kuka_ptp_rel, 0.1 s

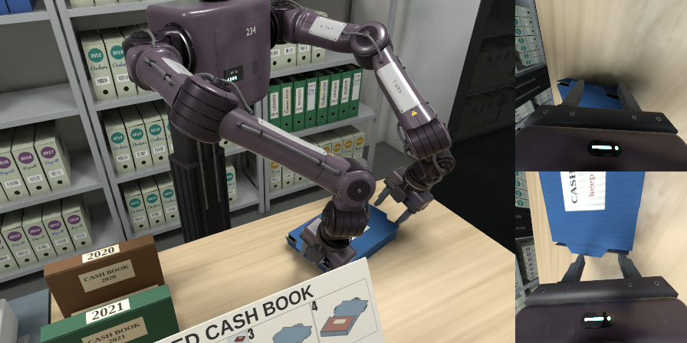R joints 90 20 -123 67 -66 34 52, 489 -142 46, -36 16 -92, 93 -4 -37, 63. L joints 89 2 -136 45 -70 48 29, 530 132 46, -38 -4 -92, 90 -24 -36, 63. Torso joints 824. Base. Camera 821 -669 693, -58 61 -54, 74 68 -3

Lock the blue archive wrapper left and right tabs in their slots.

R: PTP_REL {A1 0.32, A2 0.57, A3 0.23, A4 1.50, A5 0.73, A6 -1.33, A7 -0.45}
L: PTP_REL {A1 0.65, A2 1.68, A3 1.63, A4 2.85, A5 0.96, A6 -2.50, A7 0.00}
